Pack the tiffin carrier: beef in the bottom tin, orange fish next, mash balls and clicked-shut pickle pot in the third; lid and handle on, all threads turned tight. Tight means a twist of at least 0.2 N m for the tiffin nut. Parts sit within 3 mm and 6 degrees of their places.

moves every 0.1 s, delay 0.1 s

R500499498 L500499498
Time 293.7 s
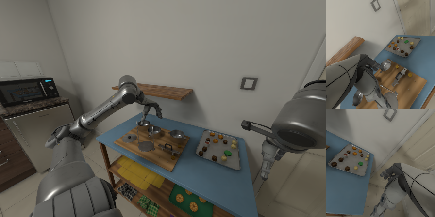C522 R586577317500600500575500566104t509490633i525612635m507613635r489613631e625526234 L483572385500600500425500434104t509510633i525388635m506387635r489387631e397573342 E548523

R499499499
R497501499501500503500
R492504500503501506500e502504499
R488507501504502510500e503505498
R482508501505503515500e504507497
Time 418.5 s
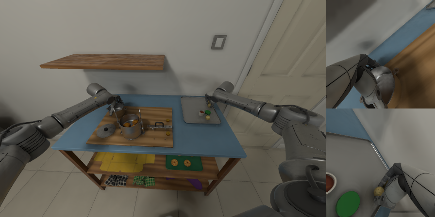C538 R593629429519598507469500595016t514525634i516568635m507547577r490544568e619569318 L415623409499600500485500401104t506531622i524388635m506388635r488388631e386573299 E486538

Lm500505500r500505500
Li500499500m500506500r500505500
Lt500495503i500502501m500502500r500501500
Lt499484508i500510503m500504501
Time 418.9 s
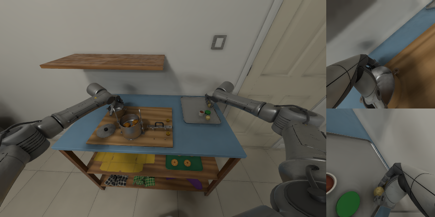C538 R593629429519598507469500595015t515526634i517568636m507547574r490545566e619569318 L415623409499600500485500401104t506532622i525386634m506393635r489395631e386573299 E486538

Lt499474511i499517503m500508500
Lt498473510i499516503m500510500
L499498499t498476508i499514503m500514500r500501500
L499491499t498476507m500515500r500503500
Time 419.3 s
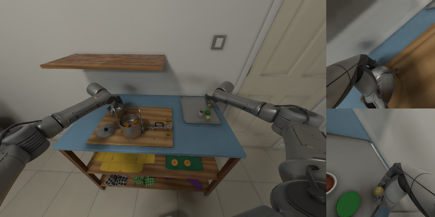C538 R593629429519598507469500595015t515526634i517568636m507547574r490545566e619569318 L415623409499600500485500401104t507524627i525394636m506393635r489394631e386573299 E486538

L500482498t497477506i499514503
L505474494t497477505i499517503m500515499r500505501
L511469488t496479505i499519503m500516499r500506501
L523467479t496480504
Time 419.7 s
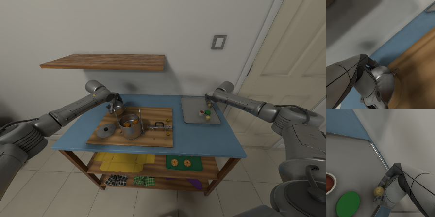C538 R593629429519598507469500595015t515526634i517568636m507547574r490545566e619569317 L415619409500600500485500401104t507520629i525391636m506393636r488395631e385571298 E486538

L533465470t496481504r500505501
L539461466499501499500t495481504m500518499
L540457464t495482504e495482500
L541456463t495482504m500518500e498480502
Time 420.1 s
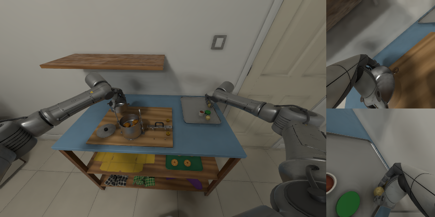C538 R593629429519598507469500595015t515526634i517568636m507547574r490545566e619569318 L428603398500600501485501401104t508519630i525392636m507392635r488394632e380567296 E486538

L540457462t494483504r501505501e501481504
L540457462499501500500t494483503e504480506
L538458462t494483503e506480507
L531463462t494483503i498517503e504481505
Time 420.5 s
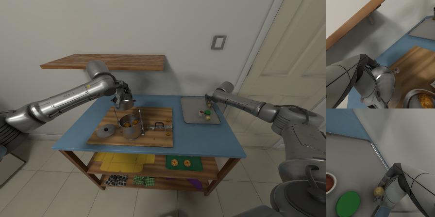C538 R593630429519598507469500595015t515526634i517568636m507547574r490545566e619569318 L442588385500600501485501401104t507520629i525393636m507393636r489395632e379559297 E486538

L523469462t493484503r500504500e500484501
L512478462t493485503e496488498
L504485464t493485503i498519504e491493492
L499499473499501500500t492486502r500505501e492501493
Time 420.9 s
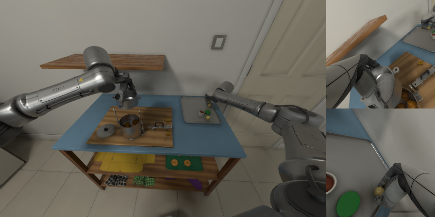C538 R593629429519598507469500595015t515526634i517567636m507547574r490545566e619569318 L454573369500600501484501401104t508518630i525391636m507393636r489394632e378552297 E486538

L498509484t492486502e495507495
L499519492t492486503i498522504e496514496
L499517497t492486503i498522504e497512497
L499511498t492486502m500516499
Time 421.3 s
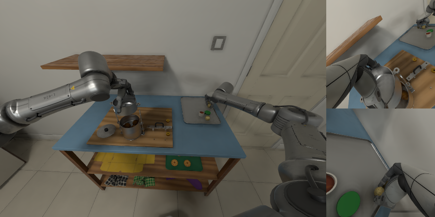C538 R593630429519598507469500595015t515526634i517567636m507547574r490545566e619570318 L454576361499600501484500401104t508519629i526390636m507394636r489395632e376555295 E486538

L499503498t492485503i498519503m500515499
Lt492484503
Lt492485503i498519503
L500499499t492485503
